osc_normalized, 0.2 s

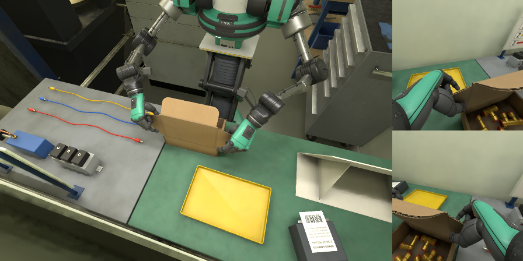R 598 -116 162, -4 60 -80, 100 7 0, 20, tips 15 22 125, 15 69 126, 6 44 74, -10 40 66, -22 39 59. L 592 133 156, 3 -60 -80, -100 -6 1, 20, tips 15 -21 125, 15 -69 126, 6 -44 74, -10 -40 66, -21 -39 59. Base. Camera 946 191 783, -50 -22 -84, -35 94 -3

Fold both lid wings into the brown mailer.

[-0.029, -0.010, -0.001, 0.000, 0.004, -0.233, 0.74, 0.000, 0.021, 0.000, 0.000, -0.022, 0.000, 0.000, 0.000, 0.000, 0.000, 0.000, 0.000, 0.000, 0.000, 0.000, -0.030, 0.006, 0.000, -0.001, 0.001, 0.235, 0.63, -0.001, 0.023, -0.002, 0.001, 0.022, 0.000, 0.000, 0.000, 0.000, 0.000, 0.000, 0.000, 0.000, 0.000, 0.000, 0.000, 0.000, 0.000]
